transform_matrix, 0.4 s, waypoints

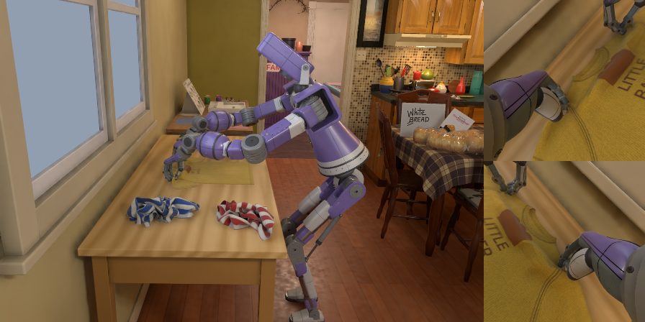R 674 -128 812, 0 0 -100, 90 43 0, 0, tips 16 57 114, 24 51 121, 4 55 121, -12 59 122. L 674 130 814, 1 -1 -100, -91 42 -1, 0, tips 16 -45 120, 20 -59 123, 4 -56 122, -12 -59 122. Base. Camera 407 1866 1450, -2 -95 -30, -100 1 2
right matrix: -0.426 0.905 0.002 0.674 0.905 0.426 0.004 -0.128 0.002 0.004 -1.000 0.812; gripper: 0.000; thumb: 0.016 0.057 0.114; index: 0.024 0.051 0.121; middle: 0.004 0.055 0.121; ring: -0.012 0.059 0.122
left matrix: -0.420 -0.907 0.007 0.674 -0.907 0.420 -0.008 0.130 0.004 -0.010 -1.000 0.814; gripper: 0.000; thumb: 0.016 -0.045 0.120; index: 0.020 -0.059 0.123; middle: 0.004 -0.056 0.122; ring: -0.012 -0.059 0.122
base: 0.000 0.000 0.000

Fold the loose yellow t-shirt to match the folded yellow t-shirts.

right matrix: -0.426 0.905 -0.001 0.673 0.905 0.426 0.002 -0.128 0.002 0.000 -1.000 0.808; gripper: 0.008; thumb: 0.015 0.036 0.124; index: 0.020 0.060 0.126; middle: 0.004 0.059 0.126; ring: -0.012 0.057 0.121
left matrix: -0.421 -0.907 -0.001 0.674 -0.907 0.421 0.000 0.131 0.000 0.001 -1.000 0.809; thumb: 0.018 -0.067 0.109; index: 0.020 -0.041 0.118; middle: 0.004 -0.052 0.120; ring: -0.012 -0.056 0.122
